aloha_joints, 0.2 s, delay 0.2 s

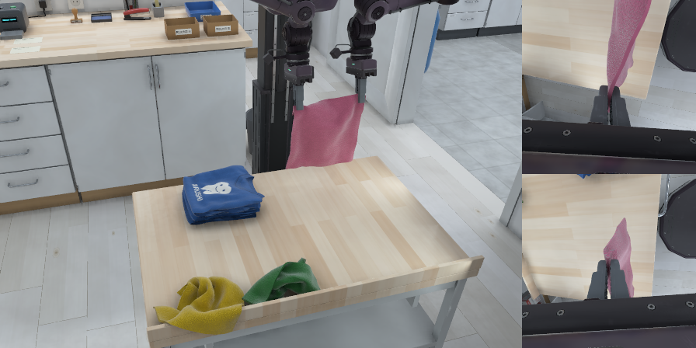R joints 96 33 -117 124 -68 -24 90, 389 -113 1073, 26 -1 -97, -96 4 -26, 4. L joints 74 34 -93 119 -83 -32 -99, 397 87 1072, 26 -1 -96, -96 4 -26, 3. Torso joints 943. Base. Camera 1580 -641 1713, -78 27 -56, 32 95 2
[1.296, 0.599, -1.625, 2.078, -1.450, -0.567, -1.730, 0.02, 1.667, 0.581, -2.034, 2.168, -1.185, -0.426, 1.579, 0.04, 0.943, 0.000, 0.000, 0.000]

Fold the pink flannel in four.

[1.347, 0.594, -1.705, 2.025, -1.359, -0.523, -1.786, 0.00, 1.633, 0.580, -2.054, 2.110, -1.144, -0.427, 1.524, 0.00, 0.943, 0.000, 0.000, 0.000]
